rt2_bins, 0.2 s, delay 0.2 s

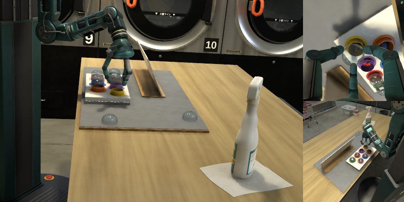R 379 37 98, 0 0 -100, -89 45 0, 48, tips 0 -32 152, 28 16 152, -28 16 152. Base. Camera 1205 -1396 560, -41 86 -31, 89 45 8

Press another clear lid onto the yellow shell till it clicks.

0 128 128 128 128 128 128 197 128 128 128 128 128 128 128 128 128 128 128 128
